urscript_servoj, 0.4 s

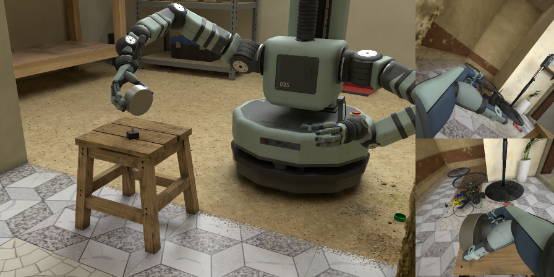R joints 143 50 21 82 8 -30 7, 617 -309 402, 14 79 -60, 92 -33 -21, 76, tips 13 -8 104, 17 80 106, 3 81 105, -11 78 102. L joints 78 62 53 134 -71 31 -55, 490 150 347, 59 -81 3, -80 -59 -14, 81, tips 13 10 103, 18 -89 104, 3 -89 105, -11 -90 102. Torso joints 17. Camera 1511 370 699, -83 -43 -35, -46 89 1
servoj([2.4932, 0.8730, 0.3741, 1.4399, 0.1422, -0.5193, 0.1292]) # right
rq_move(14) # right
set_thumb([0.013, -0.008, 0.104]) # right
set_index([0.017, 0.080, 0.106]) # right
set_middle([0.003, 0.081, 0.105]) # right
set_ring([-0.011, 0.078, 0.102]) # right
servoj([1.3624, 1.0748, 0.9249, 2.3448, -1.2393, 0.5456, -0.9543]) # left
rq_move(0) # left
set_thumb([0.013, 0.010, 0.103]) # left
set_index([0.018, -0.089, 0.104]) # left
set_middle([0.003, -0.089, 0.105]) # left
set_ring([-0.011, -0.090, 0.102]) # left
set_torso([0.017])

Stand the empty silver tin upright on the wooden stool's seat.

servoj([2.5625, 0.7600, 0.2809, 1.4374, 0.1590, -0.5980, -0.0719]) # right
rq_move(63) # right
set_thumb([0.012, 0.009, 0.107]) # right
set_index([0.017, 0.069, 0.107]) # right
set_middle([0.003, 0.072, 0.105]) # right
set_ring([-0.011, 0.074, 0.102]) # right
